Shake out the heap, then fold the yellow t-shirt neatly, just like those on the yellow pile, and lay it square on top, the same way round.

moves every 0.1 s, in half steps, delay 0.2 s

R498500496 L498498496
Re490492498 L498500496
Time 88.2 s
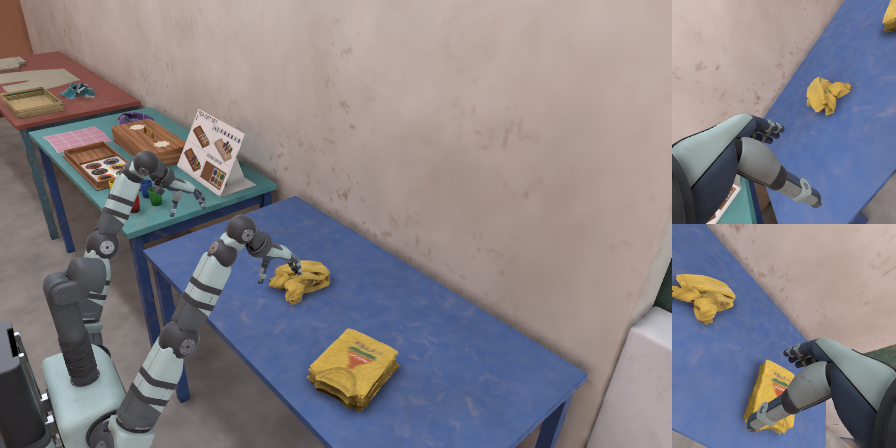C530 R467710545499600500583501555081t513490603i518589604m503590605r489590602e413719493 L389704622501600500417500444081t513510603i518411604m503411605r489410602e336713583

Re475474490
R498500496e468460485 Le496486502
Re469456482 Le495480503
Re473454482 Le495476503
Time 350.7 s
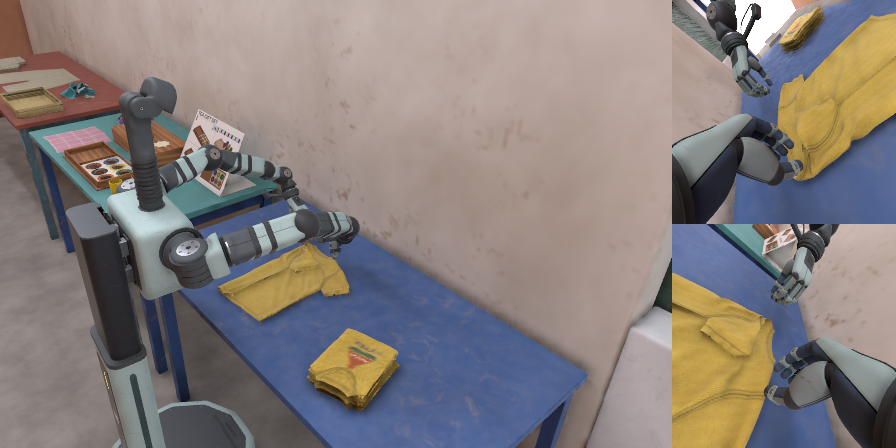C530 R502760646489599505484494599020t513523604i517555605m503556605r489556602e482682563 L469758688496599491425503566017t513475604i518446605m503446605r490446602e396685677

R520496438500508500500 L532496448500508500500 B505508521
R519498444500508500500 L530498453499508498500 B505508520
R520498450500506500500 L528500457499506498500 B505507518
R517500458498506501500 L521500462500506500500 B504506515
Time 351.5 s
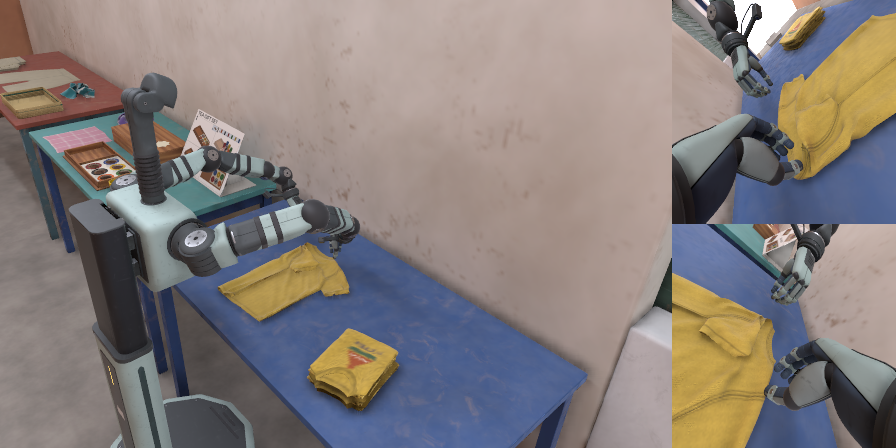C530 R502760647489599504484494598020t513523604i517555605m503556605r489556602e487676565 L469759689495599490424503565017t513475604i518446605m503446605r490446602e393687679

hold
hold
hold
hold
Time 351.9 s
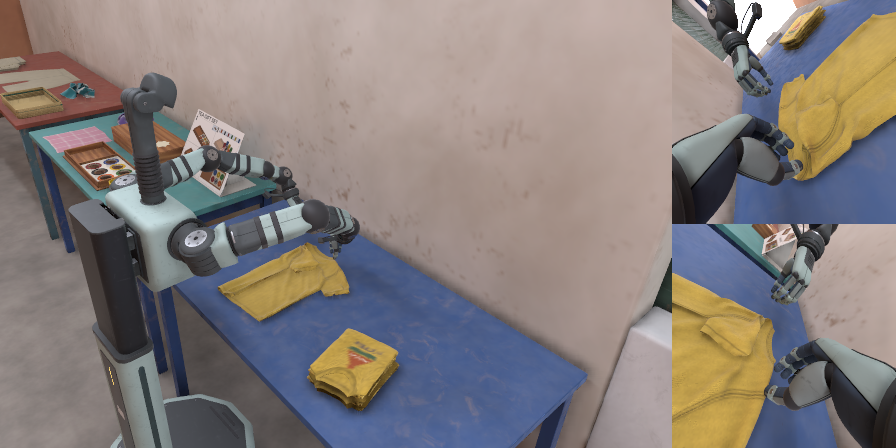C530 R502760646489599504484494599020t513523604i517555605m503556605r489556602e488676565 L469758688496599491424503565017t513475604i518446605m503446605r490446602e393686679

Lt506497501i500494501m500499501
Lt527485496i501474501m500484505r499493502
Lt540470485i503454492m500456501r498476503
Lt535458471i504447479m500443490r497453495
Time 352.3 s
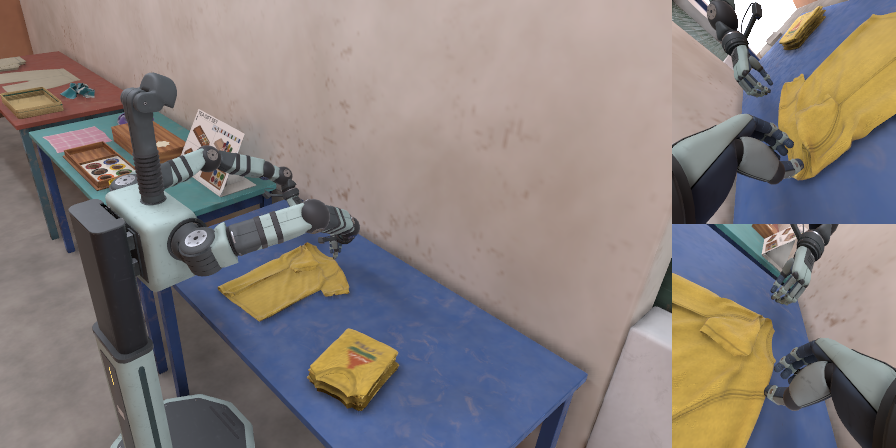C530 R502760646489599504484494599020t513523604i517555605m503556605r489556602e488676565 L469758688496599491424503565018t517474605i518442606m503445606r490446602e393686679

Lt511454464i503461478m500451481r497446482
Lt494465471i502481485
Lt493482484i501493492m501484487
Lt493492494i500497496r500493493
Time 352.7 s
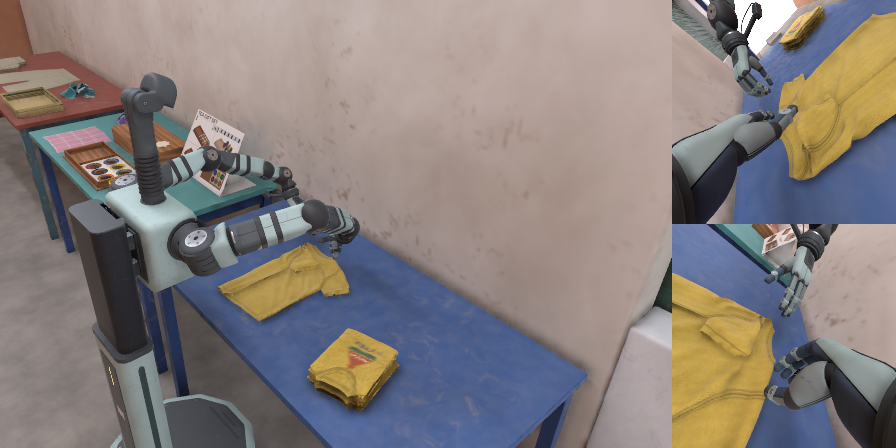C530 R502760646489599504484494599020t513523604i517555605m503556605r489556602e488676565 L469758688496599491424503565030t557426572i522384587m503383596r486392594e393686679

Rt500499500i500501500r500501500 Lt495496498r500495494
R498498496m500501500 L498500496t496498500i500499499m500498498
R501498493500496500500i500501500 L500502496
R505498488500492500500 L504506491503498501500t501501501
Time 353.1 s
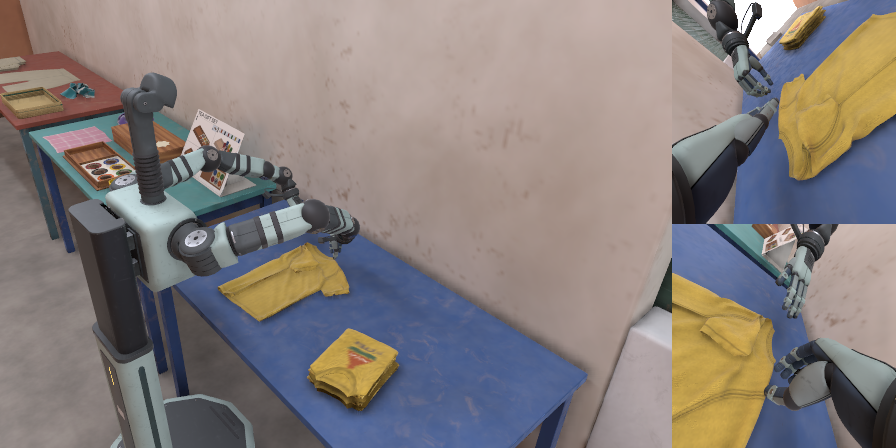C530 R502760646489599504484494599021t513523604i517556605m503556605r489556602e488676565 L469758688496599491424503565024t548413562i522380581m504372587r486380583e393686679

R510500484500490500500 L510508488504498500500
R512502478500486500500 L512512485504498500500
R513504473498482501500 L516518483505498502500t499499500
R515506472498480501500 L517520480505498502500
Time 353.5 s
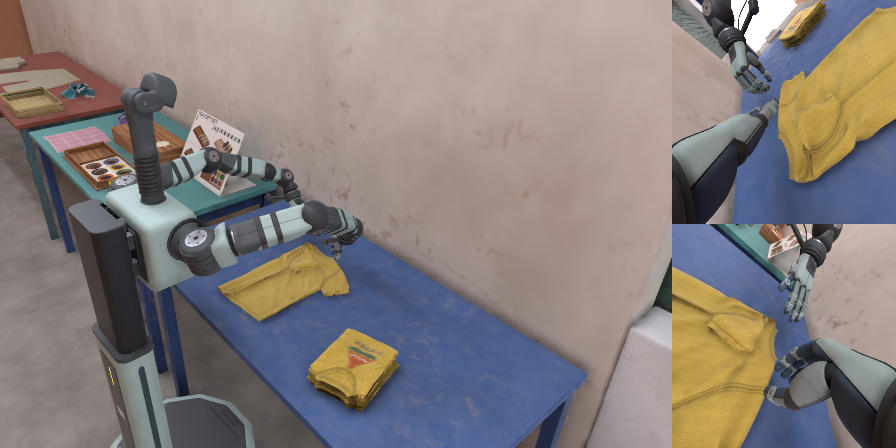C530 R504760643489599503478494597022t512522604i517556605m503557605r489557602e488676564 L471760687496600493424501565025t548413563i522380581m504371586r485379582e395687678

R515508472498480501500 L519520479507498501500t500500499
R515508472500480500500 L520518481507496501500
R514510470500480500500 L517518480507496501500t499500500
R512514471498480501500 L518520482507498501500
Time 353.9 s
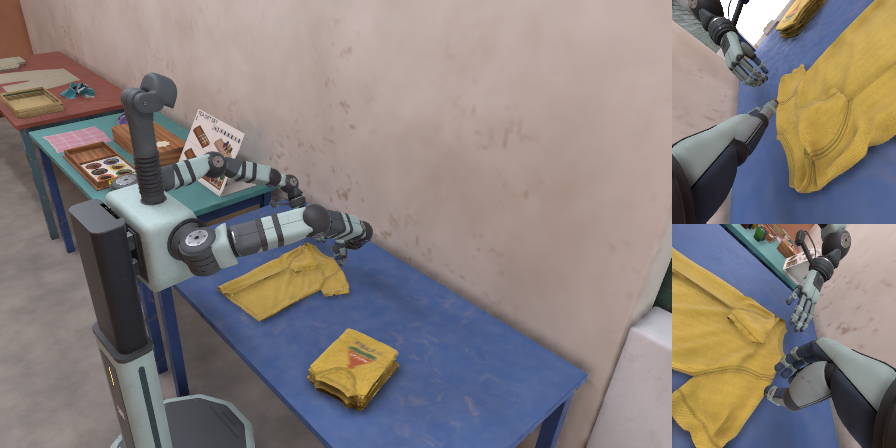C530 R508762638488599501464495593022t512522604i517556605m503557605r489557602e488679564 L476765683494600497423497563025t547413562i522380581m504371586r485379582e399690674

R513514473498480501500 L518520482505498502500
R510520470500480500500 L517518480505498502500
R506528468499480498500 L517518480506498499500
R503532470499484498500 L514516484506496499500
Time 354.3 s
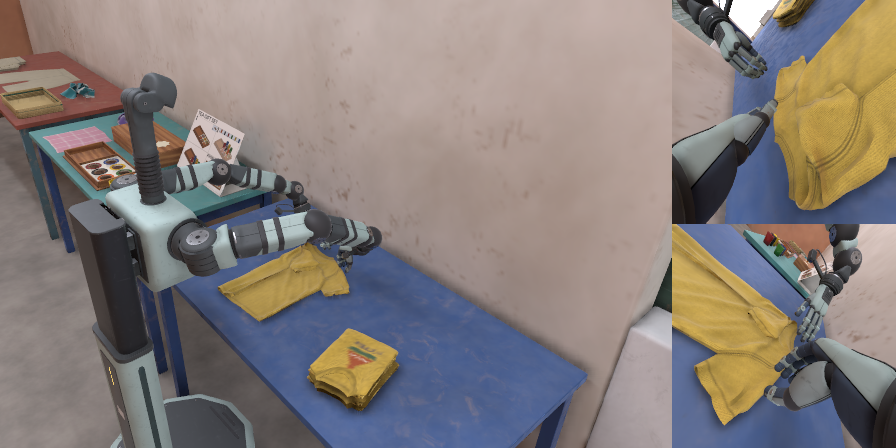C530 R512765632487599499450495587022t512522604i517556605m503557605r489557602e489683565 L480770680493600501421493561025t546413562i522380581m504371586r485379582e403694669

R498532474500486500500 L512514487505496502500
R499524480500490500500 L506508490
R498514487500494500500 L502506490502500499500
R496506493
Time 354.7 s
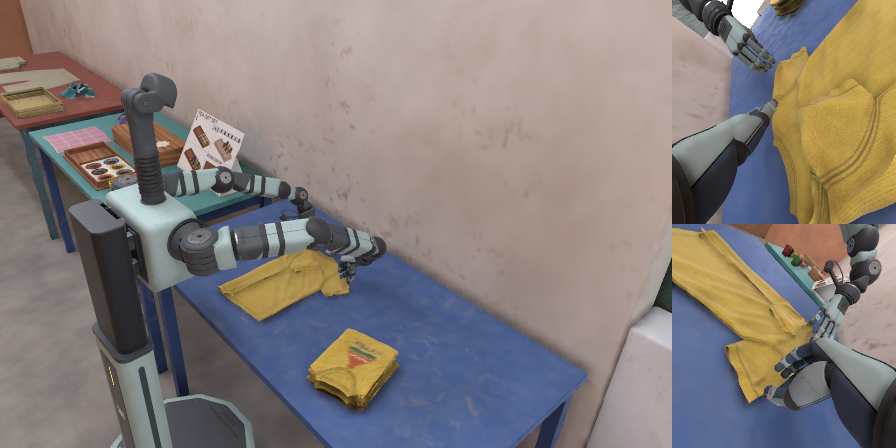C530 R513772625487599497440495580022t512522604i517556605m503557605r489557602e489689565 L484773677492600505420490559025t546413562i522380581m504371586r485379582e407699664

hold
L495496498
R496498500
hold
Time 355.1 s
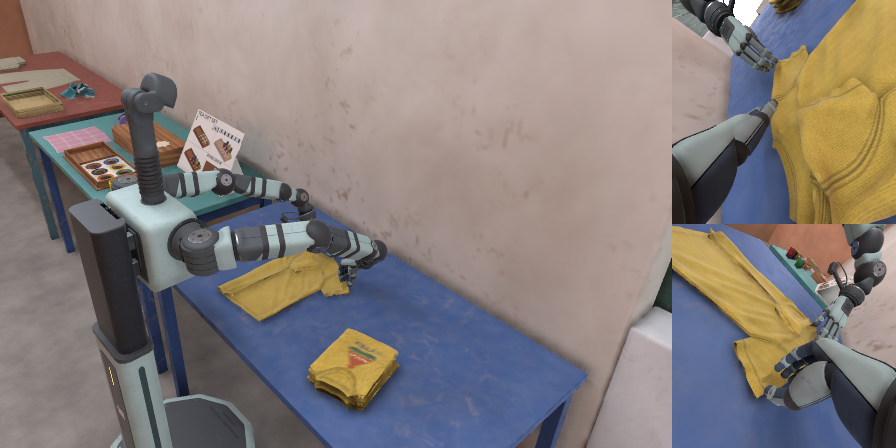C530 R513774624487599497439495579022t512522604i517556605m503557605r489557602e489691565 L485774677492600506420490559025t546413562i522380581m504371586r485379582e407700663

hold
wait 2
R494496501
R493496504
hold
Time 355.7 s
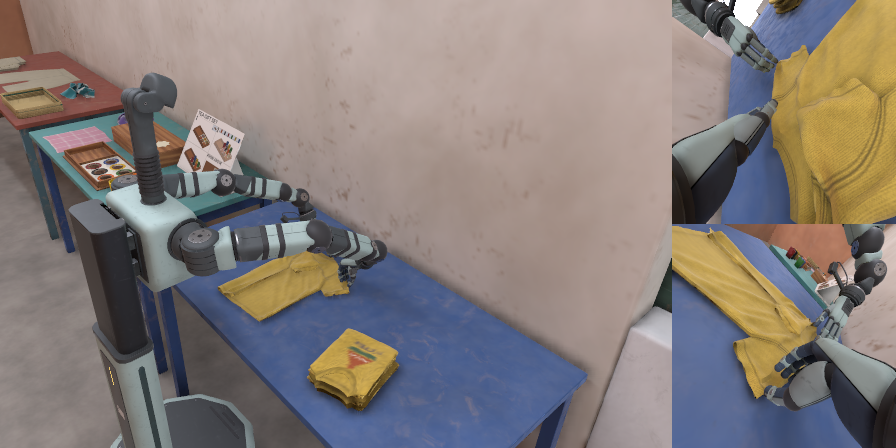C530 R513774624487599497439495579022t512522604i517556605m503557605r489557602e489692565 L485774676492600506420490559025t546413562i522380581m504371586r485379582e407700662

R496498500
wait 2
L493500499
R496502500 L493504499
R496506500 L493510499499500498500
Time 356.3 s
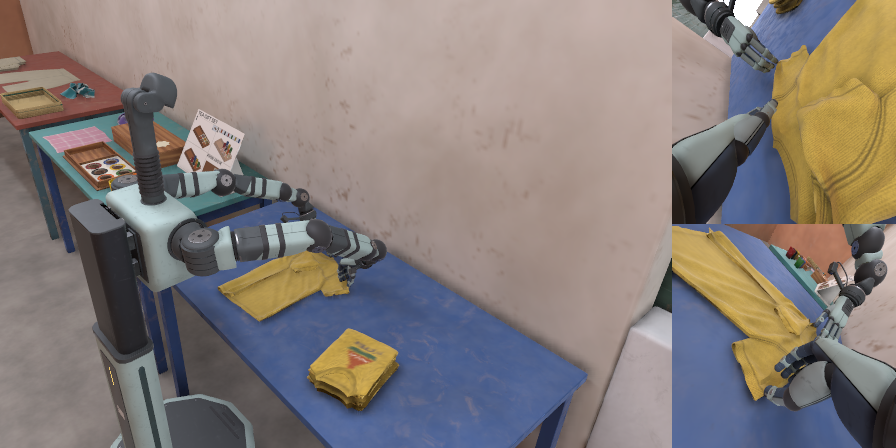C530 R512774625487599497439495579022t512522604i517556605m503557605r489557602e489691566 L485774677492600506420490559025t546413562i522380581m504371586r485379582e407700662

R495508498 L493514499497498495500
R496510497 L491520500497498495500
R497512499 L491522500497500495500
R496512500 L491520500496500496500
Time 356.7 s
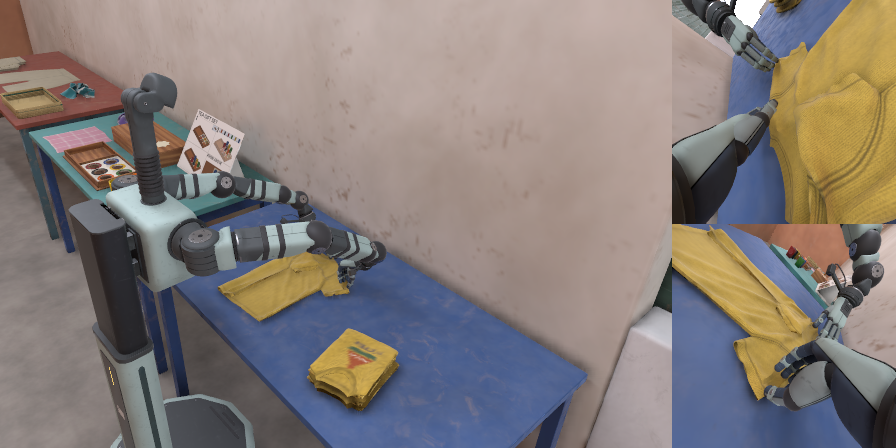C530 R512776625487599497439495579022t512522604i517556605m503557605r489557602e489692566 L485777677494600504419493559025t546413562i522380581m504371586r485379582e407702663

R496512500 L491520500496498496500
R497510499 L491520500497498495500
R495510498 L490518498497500495500
R495510498 L492514497497500495500
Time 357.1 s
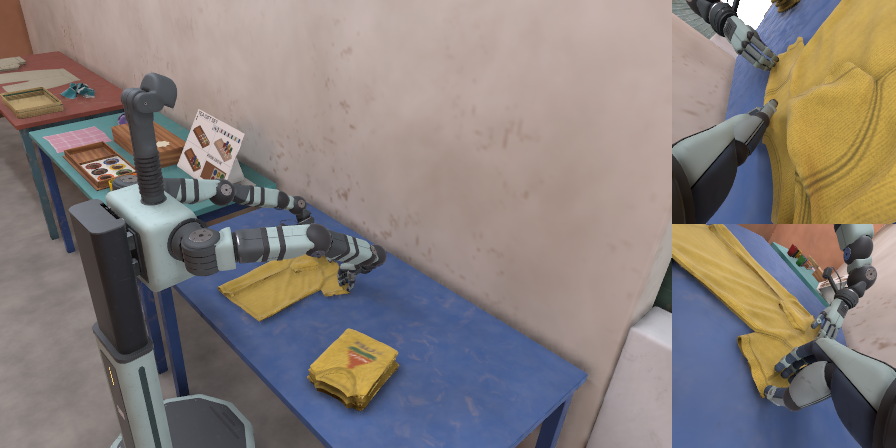C530 R512779625487599497439495579022t512522604i517556605m503557605r489557602e489695567 L485782677497600502419497558025t546413562i522380581m504371586r485379582e406709661

L491508496
R497500499
L490500498
L492500497m500502502
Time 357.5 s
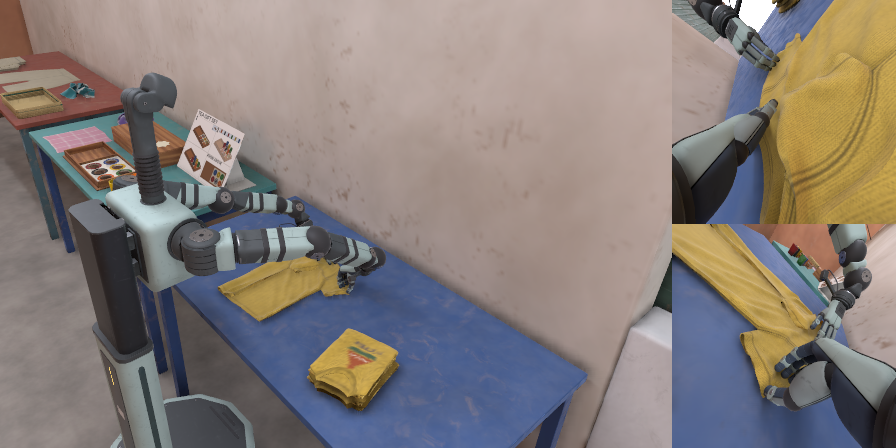C530 R512781625487599497439495579022t513522604i517556605m503557605r489557602e489697567 L485785677500600500419500558025t546413562i522380581m504370584r485379582e406715659

hold
Lm500503504
Lm500503504
Lm500504504
Rt500502500i500497500m500498500r500497500 Lm500504504
Rt500504500i500495500m500495500r500495500 Lm500504505
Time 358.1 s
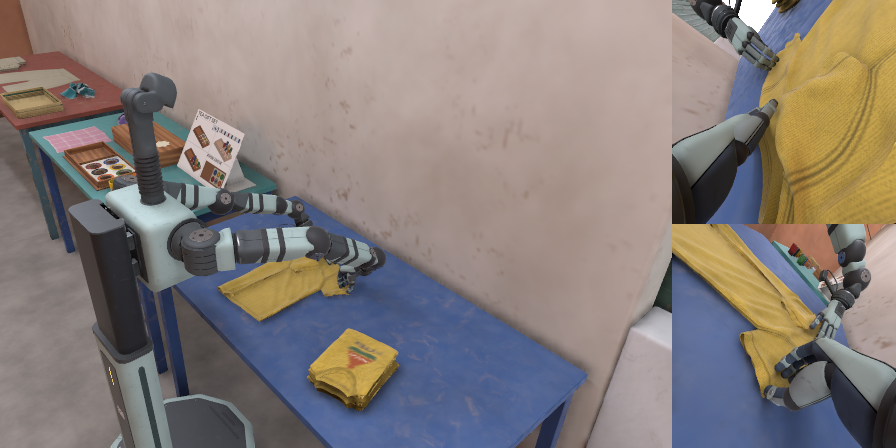C530 R512781625487599497439495579022t513522604i517556605m503557605r489557602e489698567 L484785678501600500419501558026t546413562i522380581m504369584r485379582e406716659

Rt500504500i500494500r500495500 Lm500504505
Rt500504500i500494500m500495500r500494500 Lm500505505
Rt500504500i500494500m500495500r500494500 Lm500505505
Ri500494500m500495500r500494500
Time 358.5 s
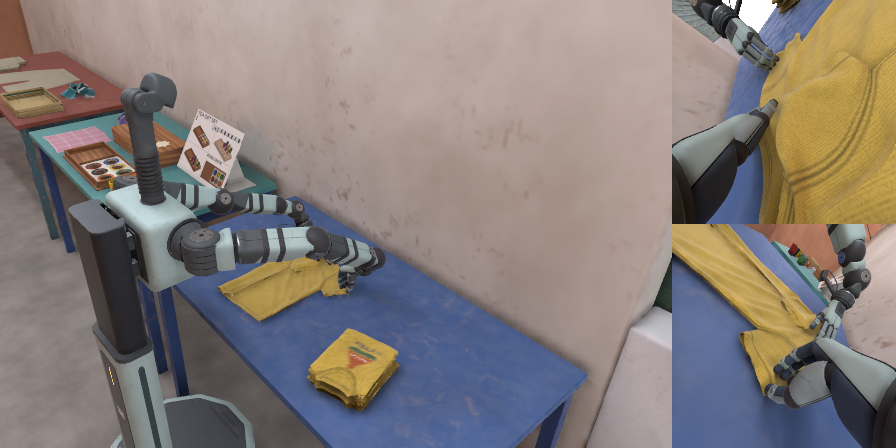C530 R512781625487599497439495579015t513525604i517552606m503553605r489552602e489698567 L485785678501600500419501558025t546413562i522380581m504370584r485379582e406716659

Rt500504500i500493500m500495500r500494500
Rt500504500i500493499m500494500r500494500 Lm500505506
Rt500504500i500493498m500494500r500494500
Rt499505500m500494499r500495499
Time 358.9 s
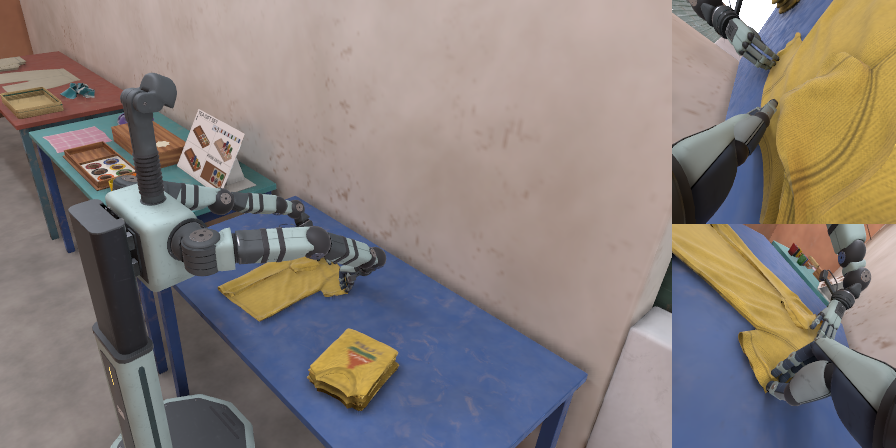C530 R512781625487599497439495579005t513529604i517545606m503548606r489545603e489698567 L485785677501600500419501558025t546413562i522380581m503370584r485379582e406716658

Rt499506500m500493500 Lm500506506
hold
Rt501515495i499492497m501495498
Rt504531484i498482491m502490493 Lm501506506
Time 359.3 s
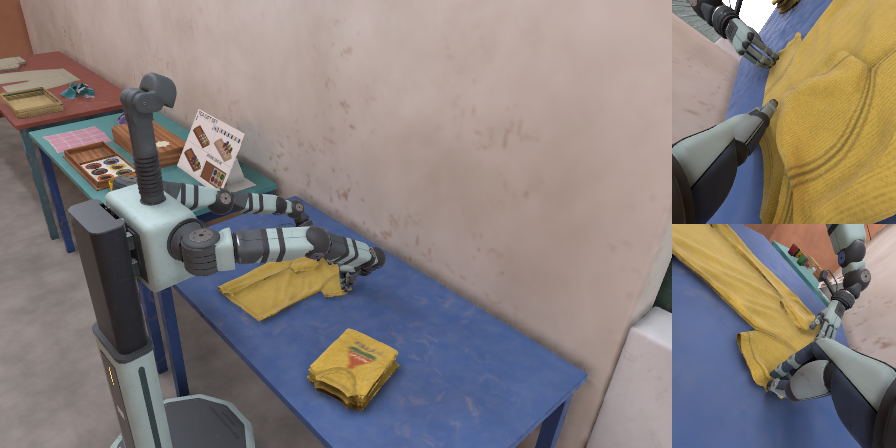C530 R512781625487599497439495579000t513531606i518542605m503542606r489539602e489698567 L485785677501600500419501558025t546413562i522380581m503371585r485379582e406716659

Rt507543472i496474485m502486491
Rt507543471i496474484m502486491
Rt507542472
hold
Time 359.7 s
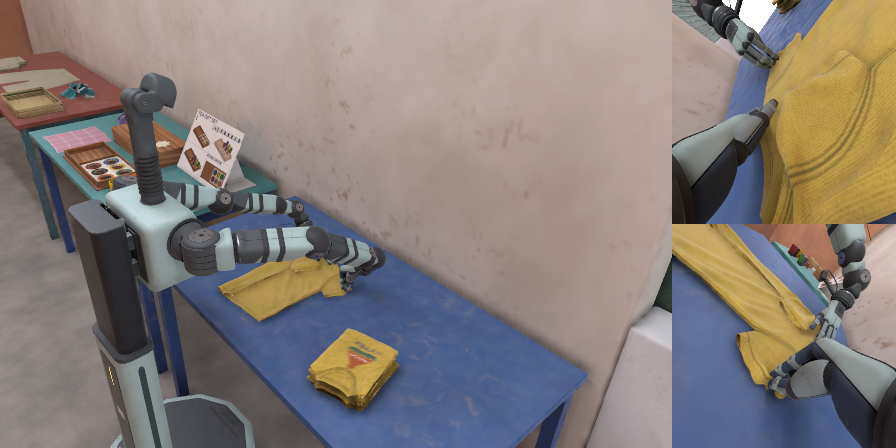C530 R512780625487599497439495579000t513533605i518542605m503541606r489539602e489698567 L485785677501600500419501558025t546413562i522380581m504371585r485379582e406716658

hold
R495498498
R494494501
R492484502 Lm500506507
R490476503
R487468505
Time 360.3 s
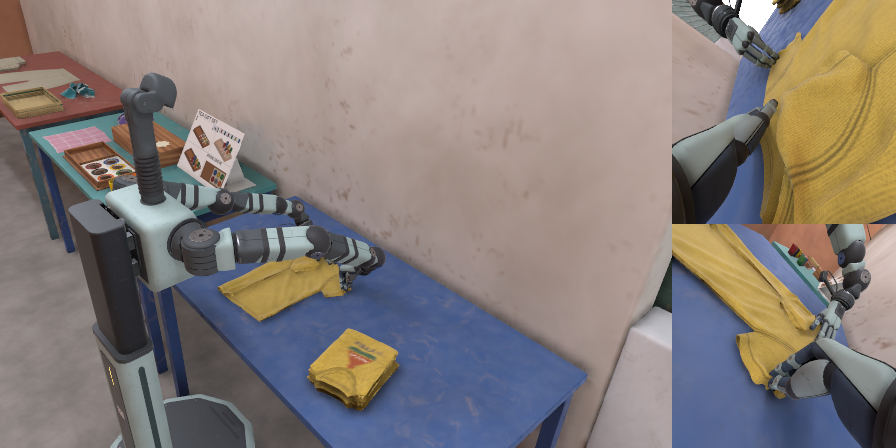C530 R512780625487599497439495579000t513533605i518542605m503541606r489539602e489697567 L485785677501600500419501558025t546413562i522380581m504371585r485379582e406716659

R482462509
R477458512497500499500
R473456514496500497500
R471458517496502497500 Lm499505506
